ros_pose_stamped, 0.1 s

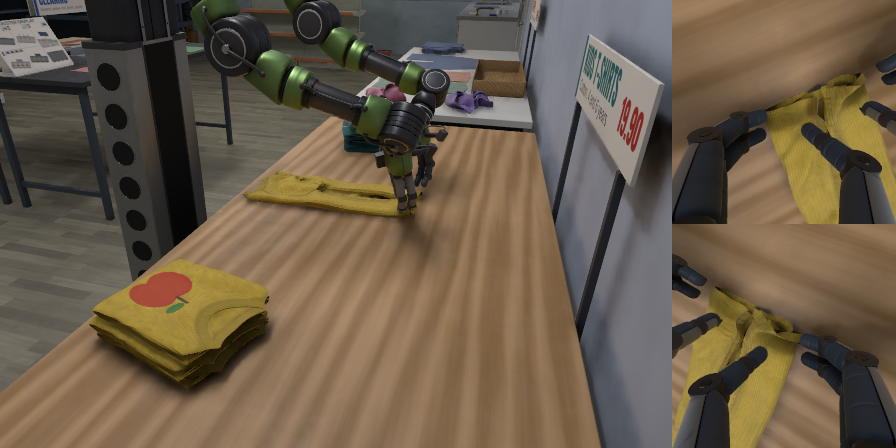R 572 -65 50, 9 29 -95, 48 -85 -21, 36, tips 0 -27 146, 12 26 147, -12 26 147. L 580 59 44, 9 -24 -97, -48 -86 17, 38, tips 0 28 145, 12 -27 146, -12 -27 147. Base. Camera 735 -1097 504, -26 85 -45, 95 30 0
right_pose: {position: {x: 0.5719, y: -0.0651, z: 0.0496}, orientation: {x: -0.959, y: -0.239, z: -0.080, w: 0.131}}
right_gripper: {position: 0.0357}
right_thumb: {thumb_x: 0.0000, thumb_y: -0.0270, thumb_z: 0.1458}
right_index: {index_x: 0.0115, index_y: 0.0257, index_z: 0.1469}
right_middle: {middle_x: -0.0115, middle_y: 0.0259, middle_z: 0.1468}
left_pose: {position: {x: 0.5798, y: 0.0591, z: 0.0441}, orientation: {x: 0.962, y: -0.241, z: 0.072, w: 0.107}}
left_gripper: {position: 0.0375}
left_thumb: {thumb_x: 0.0000, thumb_y: 0.0279, thumb_z: 0.1453}
left_index: {index_x: 0.0115, index_y: -0.0266, index_z: 0.1465}
left_middle: {middle_x: -0.0115, middle_y: -0.0268, middle_z: 0.1466}
base: {forward: 0.0000, left: 0.0000, turn_left: 0.000}

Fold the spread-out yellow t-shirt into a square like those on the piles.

right_pose: {position: {x: 0.5718, y: -0.0645, z: 0.0425}, orientation: {x: -0.959, y: -0.239, z: -0.080, w: 0.131}}
right_gripper: {position: 0.0358}
right_thumb: {thumb_x: 0.0000, thumb_y: -0.0271, thumb_z: 0.1458}
right_index: {index_x: 0.0115, index_y: 0.0258, index_z: 0.1468}
right_middle: {middle_x: -0.0115, middle_y: 0.0260, middle_z: 0.1468}
left_pose: {position: {x: 0.5796, y: 0.0586, z: 0.0384}, orientation: {x: 0.962, y: -0.241, z: 0.072, w: 0.107}}
left_gripper: {position: 0.0395}
left_thumb: {thumb_x: 0.0000, thumb_y: 0.0290, thumb_z: 0.1453}
left_index: {index_x: 0.0115, index_y: -0.0277, index_z: 0.1464}
left_middle: {middle_x: -0.0115, middle_y: -0.0280, middle_z: 0.1465}
base: {forward: -0.0001, left: 0.0000, turn_left: 0.000}
